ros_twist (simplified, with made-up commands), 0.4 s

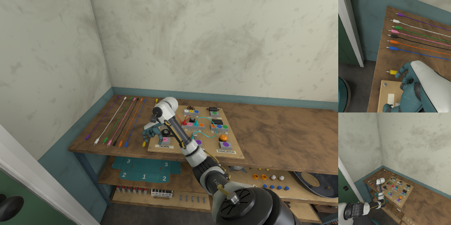R 470 -306 35, -33 11 -94, 88 41 -26, 44, tips 15 6 120, 15 88 121, 6 43 74, -10 40 66, -22 39 59. Base. Head -41 34. Camera 91 -62 561, 59 -54 -60, -65 -76 4

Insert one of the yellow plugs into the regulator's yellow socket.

twist: {linear: {x: 0.001, y: -0.001, z: -0.054}, angular: {x: -0.01, y: 0.01, z: 0.01}}
gripper: {position: 0.044}
thumb: {thumb_x: 0.000, thumb_y: 0.000, thumb_z: 0.000}
index: {index_x: 0.000, index_y: 0.000, index_z: 0.000}
middle: {middle_x: 0.000, middle_y: 0.000, middle_z: 0.000}
ring: {ring_x: 0.000, ring_y: 0.000, ring_z: 0.000}
little: {little_x: 0.000, little_y: 0.000, little_z: 0.000}
cmd_vel: {linear: {x: 0.000, y: 0.000}, angular: {z: 0.000}}
head: {pan: 0.00, tilt: 0.00}
